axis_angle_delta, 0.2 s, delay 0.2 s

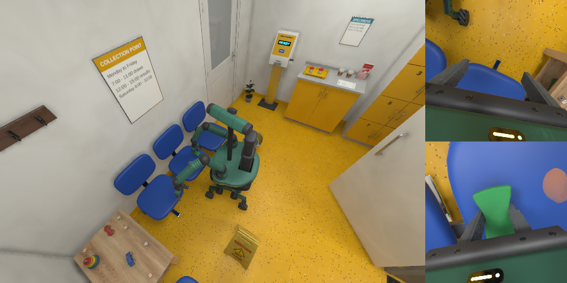R 515 -134 488, 0 0 -100, 24 97 0, 48. L 350 500 748, 0 0 -100, 0 100 0, 110. Base. Camera -194 930 2286, 25 -57 -78, -94 -34 -5

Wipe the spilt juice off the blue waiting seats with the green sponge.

right position: 1.4 7.2 -2.3; rotation: 0.61 -0.66 0.43 0.3; gripper: 4.6
left position: 0.0 0.0 0.0
base: 0.0 0.0 0.0
